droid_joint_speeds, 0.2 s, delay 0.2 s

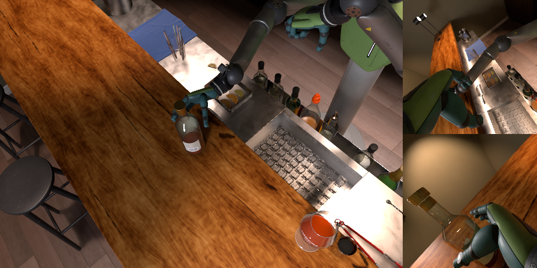R joints 98 -1 -102 37 -142 29 -30, 881 50 156, 66 71 -25, 74 -68 0, 96, tips 15 -12 123, 21 106 124, 4 106 125, -13 107 122, -28 101 104. L joints 127 26 -73 57 123 -101 -21, 508 116 378, 0 1 -100, -31 95 1, 70, tips 15 -4 124, 24 -89 125, 6 -89 125, -10 -40 66, -22 -39 59. Camera 956 585 1040, -9 -47 -88, -89 43 -14

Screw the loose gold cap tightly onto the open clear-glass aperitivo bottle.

[0.15, 0.57, 0.04, 0.89, -0.14, 0.30, 0.16, 0.00, 0.000, 0.000, 0.000, 0.000, 0.000, 0.000, 0.000, 0.000, 0.000, 0.000, 0.000, 0.000, 0.000, 0.000, 0.000, 0.00, 0.00, 0.00, 0.00, 0.00, 0.00, 0.00, 0.27, 0.000, 0.000, 0.000, 0.000, 0.000, 0.000, 0.000, 0.000, 0.000, 0.000, 0.000, 0.000, 0.000, 0.000, 0.000]
